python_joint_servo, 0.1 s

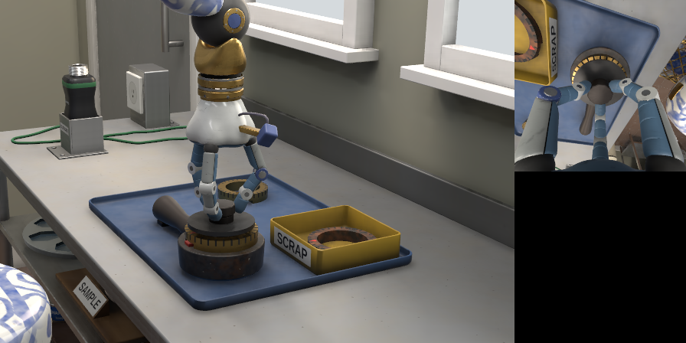R joints -5 18 -5 111 2 51 -162, 472 7 94, 0 0 -100, -94 33 0, 30, tips 0 -23 145, 20 11 146, -20 11 146. Torso joints 470. Camera -73 -945 481, 51 81 -30, 85 -53 1
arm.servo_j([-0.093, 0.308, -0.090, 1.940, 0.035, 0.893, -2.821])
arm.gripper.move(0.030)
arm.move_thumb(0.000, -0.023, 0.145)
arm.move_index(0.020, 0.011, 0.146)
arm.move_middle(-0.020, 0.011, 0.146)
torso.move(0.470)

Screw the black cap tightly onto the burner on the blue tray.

arm.servo_j([-0.103, 0.305, -0.099, 1.942, 0.038, 0.895, -2.765])
arm.gripper.move(0.015)
arm.move_thumb(0.000, 0.003, 0.131)
arm.move_index(-0.015, -0.008, 0.121)
arm.move_middle(0.014, -0.008, 0.121)
